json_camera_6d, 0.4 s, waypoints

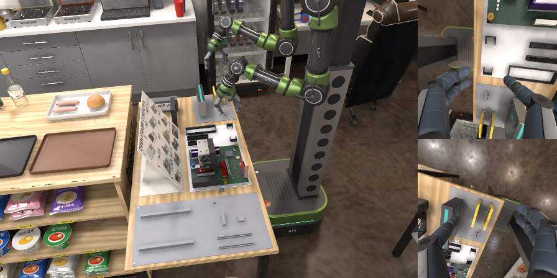R 40 -425 1823, 4 75 65, 86 -35 36, 102, tips 0 -60 145, 12 59 146, -12 59 146. L 99 -141 1564, 16 74 65, -98 19 2, 57, tips 0 37 145, 12 -37 146, -12 -36 146. Base. Camera 1068, -4 -75 -65
{"right": {"position": [0.040, -0.425, 1.823], "rotation": [-0.503, -0.552, 0.665, 0.864, -0.354, 0.359], "gripper": 0.102, "thumb": [0.000, -0.060, 0.145], "index": [0.012, 0.059, 0.146], "middle": [-0.012, 0.059, 0.146]}, "left": {"position": [0.099, -0.141, 1.564], "rotation": [0.108, 0.641, -0.760, -0.981, 0.191, 0.022], "gripper": 0.057, "thumb": [0.000, 0.037, 0.145], "index": [0.012, -0.037, 0.146], "middle": [-0.012, -0.036, 0.146]}, "base": [0.000, 0.000, 0.000]}

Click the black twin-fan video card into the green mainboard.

{"right": {"position": [0.040, -0.425, 1.823], "rotation": [-0.503, -0.552, 0.665, 0.864, -0.353, 0.360], "gripper": 0.103, "thumb": [0.000, -0.061, 0.145], "index": [0.012, 0.059, 0.146], "middle": [-0.012, 0.059, 0.146]}, "left": {"position": [0.011, -0.227, 1.669], "rotation": [0.115, 0.643, -0.758, -0.986, 0.169, -0.005], "gripper": 0.057, "thumb": [0.000, 0.038, 0.145], "index": [0.012, -0.037, 0.146], "middle": [-0.012, -0.037, 0.146]}, "base": [0.000, 0.000, 0.000]}
